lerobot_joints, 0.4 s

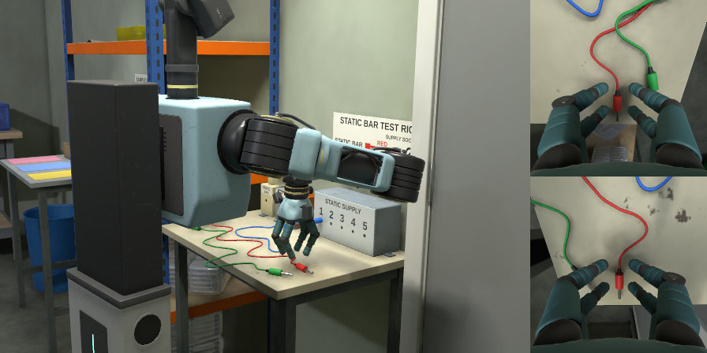R joints 74 26 -90 114 73 -88 98, 358 -20 866, 0 3 -100, 99 -16 0, 26, tips 18 -21 131, 19 21 131, -19 21 131, -19 -21 131. L joints 28 74 -34 102 77 -88 11, 429 408 865, 0 -4 -100, -99 17 0, 26, tips 19 21 131, 19 -21 131, -19 -21 131, -19 21 131. Torso joints 682. Base. Camera -644 -986 1326, 67 72 -20, 73 -68 1
{"right_j1.pos": 73.8, "right_j2.pos": 26.2, "right_j3.pos": -90.1, "right_j4.pos": 114.3, "right_j5.pos": 73.5, "right_j6.pos": -87.6, "right_j7.pos": 97.7, "right_grip.pos": 23, "right_thumb_x.pos": 18.4, "right_thumb_y.pos": -21.1, "right_thumb_z.pos": 131.2, "right_index_x.pos": 18.6, "right_index_y.pos": 21.0, "right_index_z.pos": 130.7, "right_middle_x.pos": -18.6, "right_middle_y.pos": 21.2, "right_middle_z.pos": 130.9, "right_ring_x.pos": -18.6, "right_ring_y.pos": -21.3, "right_ring_z.pos": 130.9, "left_j1.pos": 28.4, "left_j2.pos": 74.3, "left_j3.pos": -34.0, "left_j4.pos": 102.1, "left_j5.pos": 77.5, "left_j6.pos": -87.7, "left_j7.pos": 10.9, "left_grip.pos": 23, "left_thumb_x.pos": 18.7, "left_thumb_y.pos": 20.8, "left_thumb_z.pos": 131.2, "left_index_x.pos": 18.6, "left_index_y.pos": -21.2, "left_index_z.pos": 131.1, "left_middle_x.pos": -18.6, "left_middle_y.pos": -21.3, "left_middle_z.pos": 131.0, "left_ring_x.pos": -18.6, "left_ring_y.pos": 21.4, "left_ring_z.pos": 130.8, "t1.pos": 682.1, "forward.pos": 0.0, "left.pos": 0.0, "turn_left.pos": 0.0}

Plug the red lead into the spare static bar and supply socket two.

{"right_j1.pos": 72.5, "right_j2.pos": 26.3, "right_j3.pos": -91.2, "right_j4.pos": 113.7, "right_j5.pos": 71.8, "right_j6.pos": -86.3, "right_j7.pos": 97.2, "right_grip.pos": 23, "right_thumb_x.pos": 18.4, "right_thumb_y.pos": -21.2, "right_thumb_z.pos": 131.2, "right_index_x.pos": 18.6, "right_index_y.pos": 21.1, "right_index_z.pos": 130.7, "right_middle_x.pos": -18.6, "right_middle_y.pos": 21.9, "right_middle_z.pos": 130.9, "right_ring_x.pos": -18.6, "right_ring_y.pos": -21.8, "right_ring_z.pos": 130.9, "left_j1.pos": 28.1, "left_j2.pos": 72.9, "left_j3.pos": -35.0, "left_j4.pos": 101.2, "left_j5.pos": 75.9, "left_j6.pos": -87.2, "left_j7.pos": 10.9, "left_grip.pos": 23, "left_thumb_x.pos": 18.7, "left_thumb_y.pos": 21.2, "left_thumb_z.pos": 131.0, "left_index_x.pos": 18.6, "left_index_y.pos": -20.7, "left_index_z.pos": 131.0, "left_middle_x.pos": -18.6, "left_middle_y.pos": -22.0, "left_middle_z.pos": 131.0, "left_ring_x.pos": -18.6, "left_ring_y.pos": 21.9, "left_ring_z.pos": 130.8, "t1.pos": 682.1, "forward.pos": 0.0, "left.pos": -0.1, "turn_left.pos": 0.0}
